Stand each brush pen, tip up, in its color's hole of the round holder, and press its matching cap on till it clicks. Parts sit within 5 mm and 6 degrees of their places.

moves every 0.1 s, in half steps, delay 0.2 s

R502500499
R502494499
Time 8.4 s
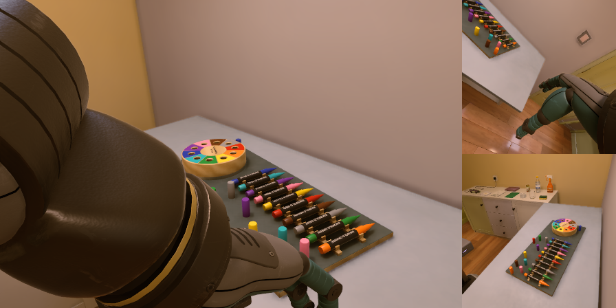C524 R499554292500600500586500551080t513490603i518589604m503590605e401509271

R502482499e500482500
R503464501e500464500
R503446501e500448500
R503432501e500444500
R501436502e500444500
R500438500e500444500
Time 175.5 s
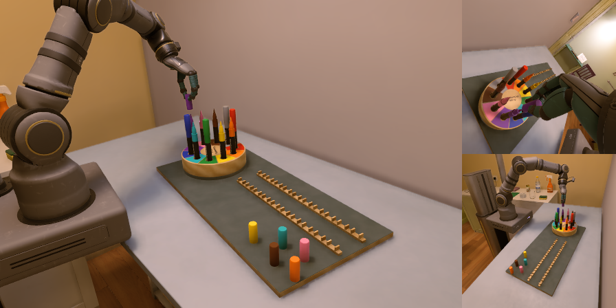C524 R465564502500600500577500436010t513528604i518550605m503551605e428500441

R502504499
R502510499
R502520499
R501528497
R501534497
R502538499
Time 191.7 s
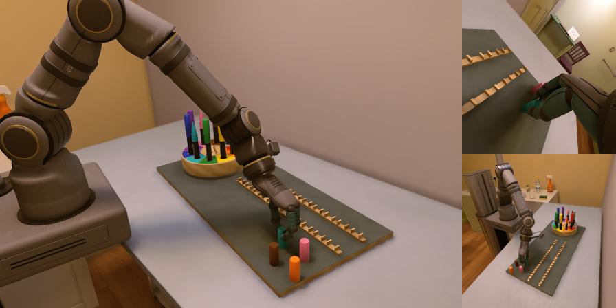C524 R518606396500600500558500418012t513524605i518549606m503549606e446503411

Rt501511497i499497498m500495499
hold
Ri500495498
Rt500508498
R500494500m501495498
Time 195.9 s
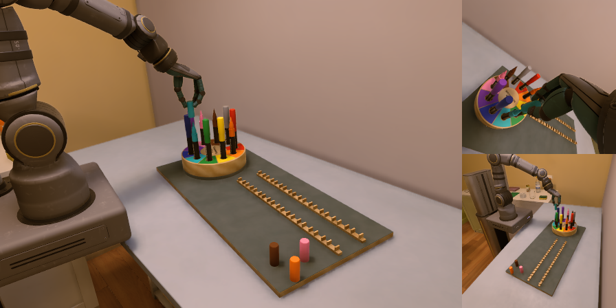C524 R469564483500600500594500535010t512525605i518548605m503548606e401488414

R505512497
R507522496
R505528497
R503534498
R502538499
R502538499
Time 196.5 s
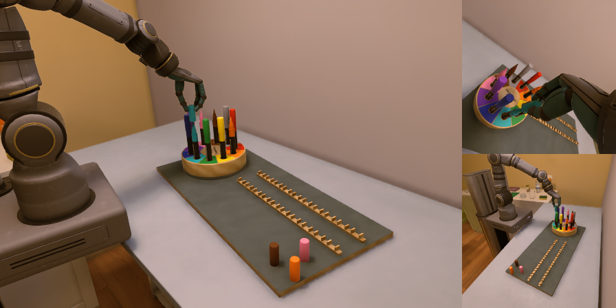C524 R469567483500600500594500535010t512525605i518548605m503548606e402488414

R502538499
R502534499
R500530500
R500522500
R502516499
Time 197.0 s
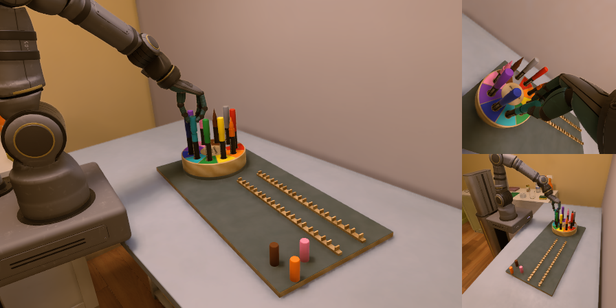C524 R469575483500600500594500535010t512525605i518548605m503548606e405488416

R502510499t500510497
Rt500511497i500495499m500496499
Rt500512497
Ri500494498
Rm501495498
hold
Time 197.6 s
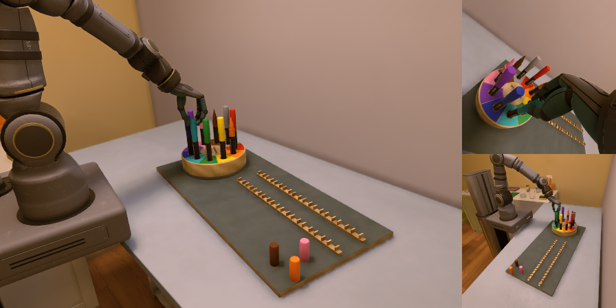C524 R469576483500600500594500535009t512525605i518547605m503548606e407488417

Rt500506498i500497499m500497499
R502504499t500501500i500500501m499500500
R502502499t500499500i500501500m499501500
R502500499t500499500i500502500m500502500
R502498499t500498500i500503500m500503500
R502494499t500498500i500504500m500504500
R503488498t500492500i500511500m500511500
R503478498499502498500i499511500m501511500
R504458495499508498500t500495500
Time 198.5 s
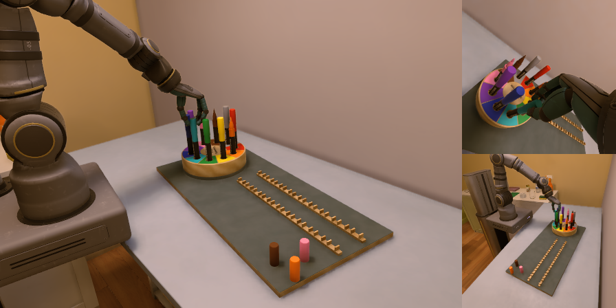C524 R469576483500600500594500535015t512523605i518551606m503551606e407488417

R507432488500516500500
R513412469500526500500
R526406442500536500500e445502479
R538422414500544500500
R548450390500548500500
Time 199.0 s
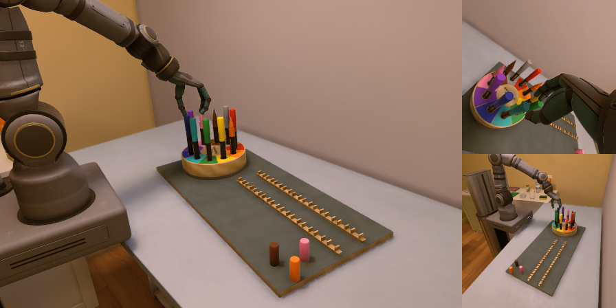C524 R470567481500600500596500528033t512516605i518561606m503562606e402488414

R556482372500550500500
R559508366500550500500
R560526365500550500500
R559538366498550501500
R558546369498550501500
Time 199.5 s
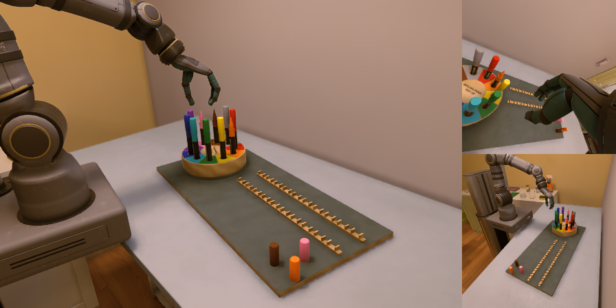C524 R479558460500600500600500496033t512516605i518562606m504562606e394489411

R558552371500550500500
R558558371500550500500
R556562372499550498500
R555564375497550499500
R555566375499550498500
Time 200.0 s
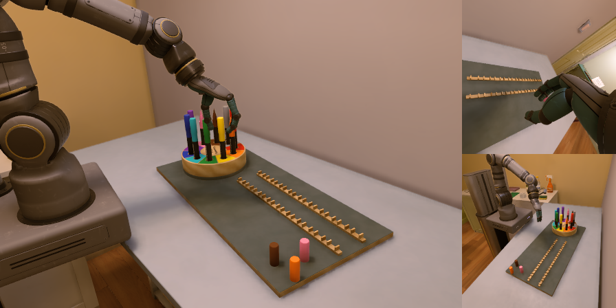C524 R491567434500600501593501462033t512516605i518562606m504562606e400488413

R555570378500550500500
R555572378500550500500
R553576379500550500500
R553578382499550498500e606534474
R548580390499548498500
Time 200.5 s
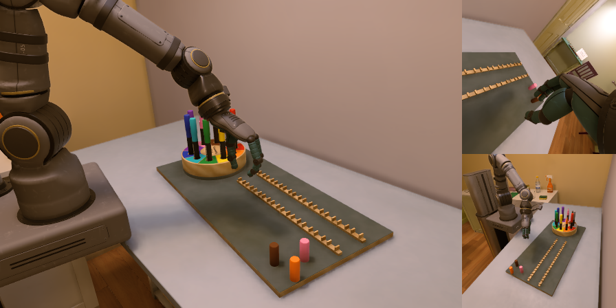C524 R502580409500600501574501433033t512516605i518562606m504562606e417489412

R543578400497544499500
R535570423499536498500
R524554447499526498500
R514536471499516498500
hold
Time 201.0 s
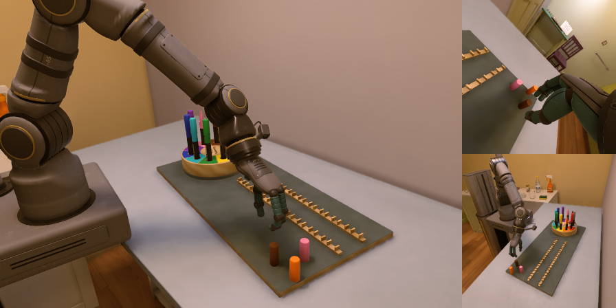C524 R511595388500600500549501413033t512516605i518562606m504562606e437497407

hold
hold
hold
hold
hold
hold
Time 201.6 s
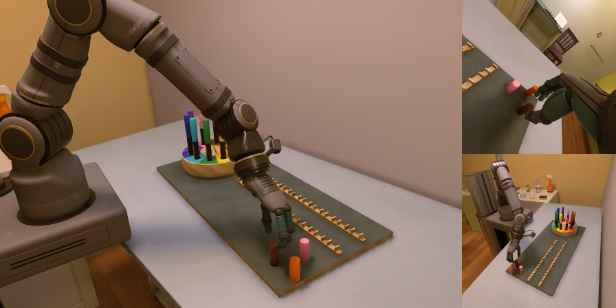C524 R513600384500600500543500410033t512516605i518562606m504562606e441500407

R499500503
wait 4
R499512498t500507500i500494500m500494500
R499524498
R499534498t500507500i500494500m500494500
R502534499t500506500i500494500m500494500
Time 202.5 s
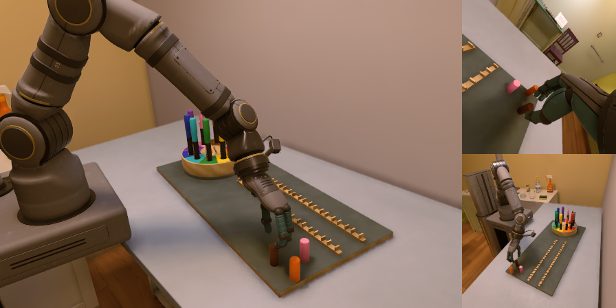C524 R512600384500600500543500410031t512517605i518561606m504561606e441500407

R502526499t500505500i500494500m500494500
R502516499t500505500i500494500m500494500
Rt500505500i500493500m500494500
Rt500501499i500496499m500499499
Rt501506498m500498499
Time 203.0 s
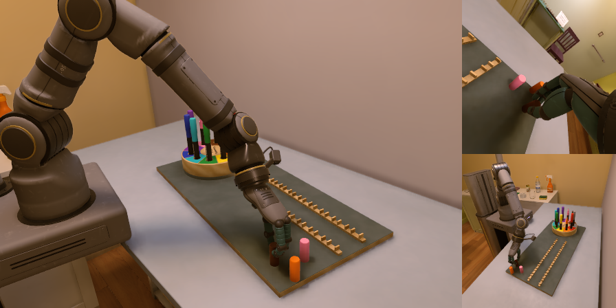C524 R512606384500600500543500410014t512526605i518552606m504552606e445502407

Rt501511496i500496497m500497498
Rt501514496i500494498
Rt501512496m500496498
Rt501511497
Ri499494498
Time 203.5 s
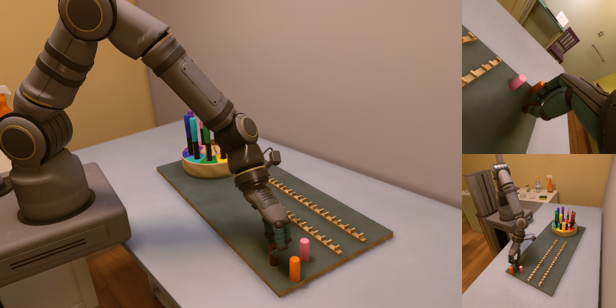C524 R512606384500600500543500410010t513527604i518549605m503551605e445502407

R500496500
R499488503
R496470512500496500500t500509497i500496498
R493446529500488500500t500507498m501496499
R489426551500478500500
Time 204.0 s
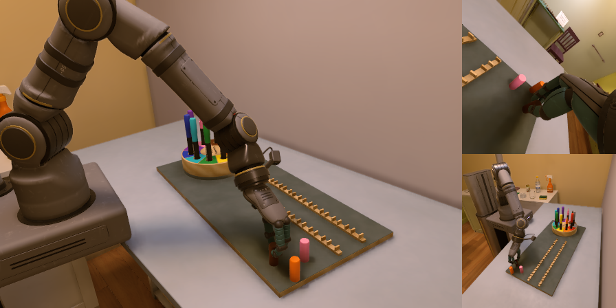C524 R512606384500600500543500410009t513528604i518549605m503551605e444502407

R483414574500468500500i499496499
R478412595501460502500
R474416607501456502500
R474420615500456500500t500509497i500495498
R472426618500456500500t500510497i500494498m500495498
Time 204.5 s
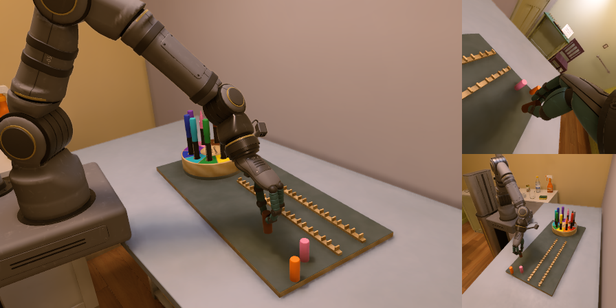C524 R510592395500600500556500417010t513527604i518549605m504551606e433495409

R471430621500454500500t500511497
R471434624501454502500
R470438627501454502500
R470442627501456502500
R471444628500456500500t500509498i499495499
